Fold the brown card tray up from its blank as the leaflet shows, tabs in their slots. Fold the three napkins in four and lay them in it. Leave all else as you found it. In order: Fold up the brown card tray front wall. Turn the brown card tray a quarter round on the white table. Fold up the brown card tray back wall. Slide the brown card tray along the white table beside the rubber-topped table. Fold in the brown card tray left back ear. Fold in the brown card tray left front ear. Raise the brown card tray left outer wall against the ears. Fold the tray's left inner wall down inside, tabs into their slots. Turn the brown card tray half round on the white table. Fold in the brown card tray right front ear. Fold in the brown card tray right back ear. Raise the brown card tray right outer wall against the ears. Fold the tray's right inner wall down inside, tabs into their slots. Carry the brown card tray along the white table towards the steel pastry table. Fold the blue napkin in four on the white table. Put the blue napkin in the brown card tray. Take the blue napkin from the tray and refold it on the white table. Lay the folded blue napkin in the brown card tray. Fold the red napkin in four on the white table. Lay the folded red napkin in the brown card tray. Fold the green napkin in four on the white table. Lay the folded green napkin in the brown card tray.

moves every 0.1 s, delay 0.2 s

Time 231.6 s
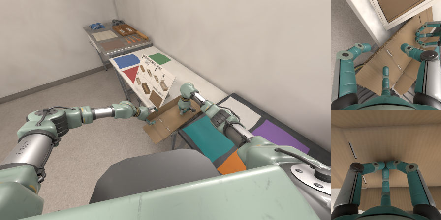C552 R535669376500600501401500490005t500488641i509505641m491504641e567604313 L478658360552577538562436545076t500546647i540477647m460477647e400580297 E490552

L521496480498493503500
Rt500490505m492505504 L523499485497493503500
Ri508505504 L525499489497493503500i499500499
L527500493497493503500i498500499
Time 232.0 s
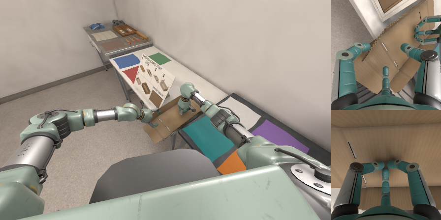C552 R534669377500600501401500490008t500488641i511505642m489506642e567604314 L483656355548579539561438549077t500546647i541477647m460477647e401583296 E490552

R501513495 L528500497497493503500
L528500501497493503500i497500500
L528500506497493503500
L527500510497493503500
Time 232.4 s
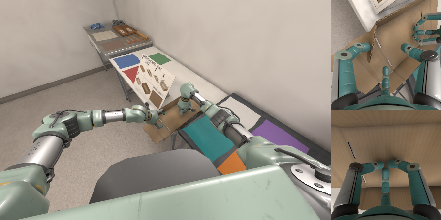C552 R534669377500600501401500490010t500487641i512506642m488506642e566604314 L492656352541582540559442557077t500546647i541477646m460477647e407586299 E490552

L525500515497493503500i497501500
L522499518498495502500
L519499520i498502500
L514499520
